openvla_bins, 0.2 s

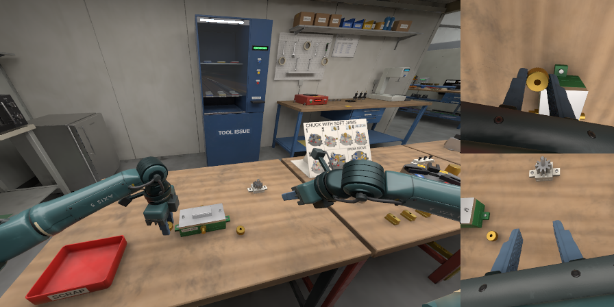R 195 127 480, -28 37 88, 91 -19 37, 44. L -197 230 487, 1 89 46, -3 -46 89, 28. Base. Camera 506, 0 -89 -46

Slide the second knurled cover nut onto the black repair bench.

128 128 128 128 128 128 101 123 144 128 127 154 141 1 128 128 128
